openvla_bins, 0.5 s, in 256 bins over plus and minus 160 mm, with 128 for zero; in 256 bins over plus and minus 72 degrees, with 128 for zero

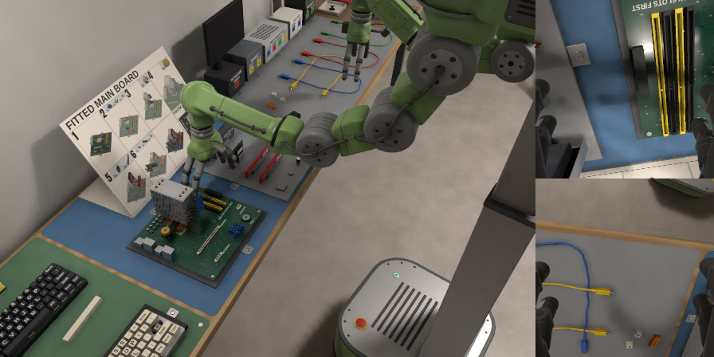R 276 -358 1486, 2 72 69, -32 66 -68, 126, tips 18 -74 147, 18 74 147, -18 74 147, -18 -74 147. L -158 -7 1282, 2 72 69, -63 54 -55, 126, tips 18 74 147, 18 -74 147, -18 -74 146, -18 73 147. Base. Camera 930, -2 -72 -69

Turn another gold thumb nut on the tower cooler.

129 128 127 128 128 128 255 128 128 128 128 128 128 128 128 128 128 128 128 116 140 118 128 128 128 255 128 128 128 128 128 128 128 128 128 128 128 128 128 128 128
